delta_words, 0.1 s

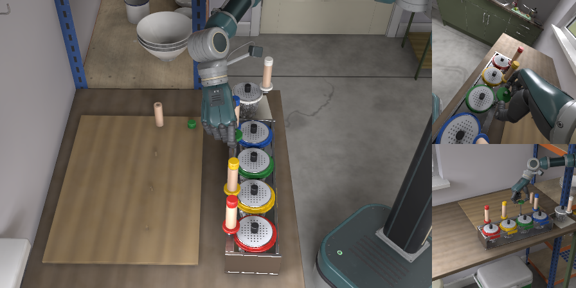R 51 877 842, 26 97 0, -3 0 -100, 19, tips 17 22 106, 17 70 108, 6 43 68, -10 41 60, -21 40 54. Base. Camera 1047, 1 73 68, 100 -1 0

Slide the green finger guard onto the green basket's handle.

R left 1 down 33 tipaway 0 close 3t499501499i500496499m500500500r500500500l500500499 B500500500
